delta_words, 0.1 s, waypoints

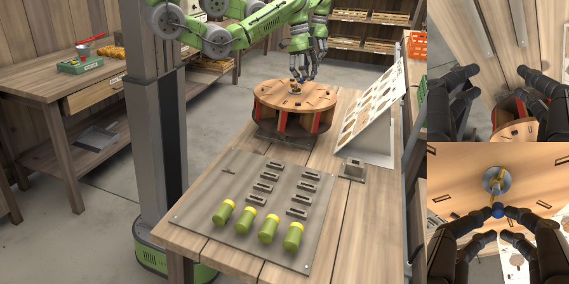R 329 381 1081, 23 94 -23, 72 0 69, 13, tips 18 -14 147, 18 15 147, -18 10 145, -18 -9 145. L 434 407 1407, -9 99 -10, 70 0 -72, 50, tips 18 33 147, 18 -33 147, -18 -33 146, -18 33 147. Base. Camera 1414, 1 52 86, 100 -1 0

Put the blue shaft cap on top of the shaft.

R left 2 down 1 away 2 tipaway 0 close 13t500499500i500499500m500499500r500501500 L right 0 tipaway 0 open 1t500500500i500501500m500500500r500499500 B500500500
